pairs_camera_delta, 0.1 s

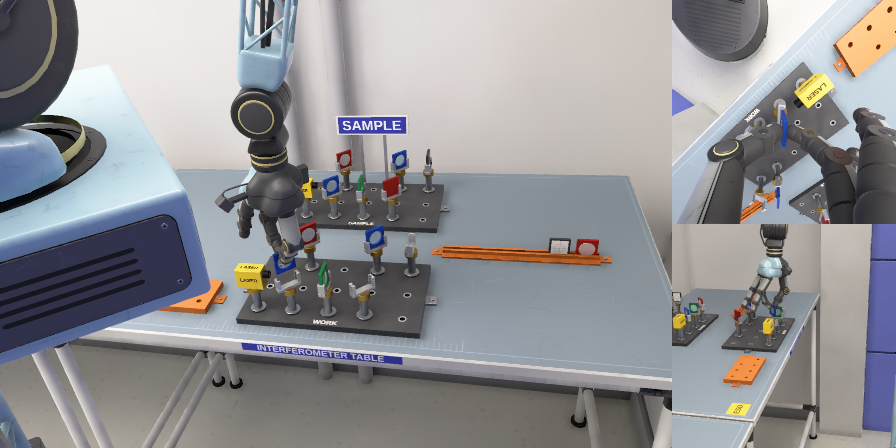R -97 46 1069, 6 82 58, -53 -46 71, 0, tips 0 -12 176, 30 98 175, 0 11 178, -30 103 173. Base. Camera 737, -10 -85 -52

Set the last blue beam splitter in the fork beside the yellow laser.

position x=+0 y=+3 z=+1 rotation rx=+1.1 ry=-0.2 rz=+0.2 grip=+1 thumb thumb_x=+0 thumb_y=+12 thumb_z=-5 index index_x=+0 index_y=+0 index_z=+0 middle middle_x=+0 middle_y=-20 middle_z=-9 ring ring_x=+0 ring_y=+5 ring_z=-3 | base forward=+0 left=+0 turn_left=+0.0
